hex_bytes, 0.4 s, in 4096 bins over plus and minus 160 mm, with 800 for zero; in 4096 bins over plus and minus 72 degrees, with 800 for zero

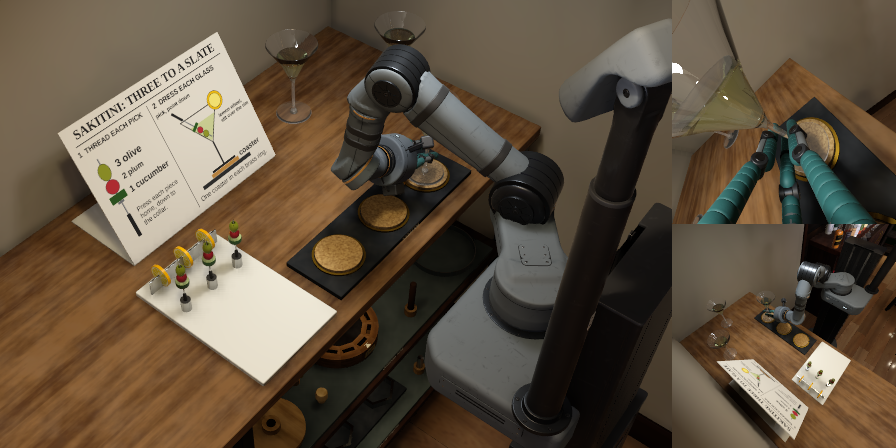R 208 1297 1441, 54 50 68, 78 0 -62, 15. Camera 1369, 1 73 69, 100 -1 0

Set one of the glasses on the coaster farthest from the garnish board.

7FD80580A800800800B73
